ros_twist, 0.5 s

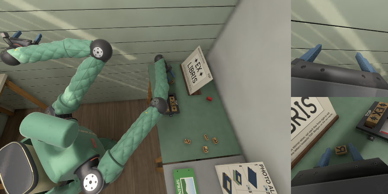R 987 30 920, 15 -75 -64, -98 -20 0, 56. L 240 672 1344, 67 74 -7, 73 -67 -10, 110. Base. Camera 298 -349 1947, 32 33 -89, 76 -65 4

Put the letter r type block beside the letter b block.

right_twist: {linear: {x: 0.003, y: -0.008, z: -0.010}, angular: {x: 0.00, y: 0.00, z: 0.00}}
right_gripper: {position: 0.056}
left_twist: {linear: {x: 0.000, y: 0.000, z: 0.000}, angular: {x: 0.00, y: 0.00, z: 0.00}}
left_gripper: {position: 0.110}
cmd_vel: {linear: {x: 0.000, y: 0.000}, angular: {z: 0.000}}
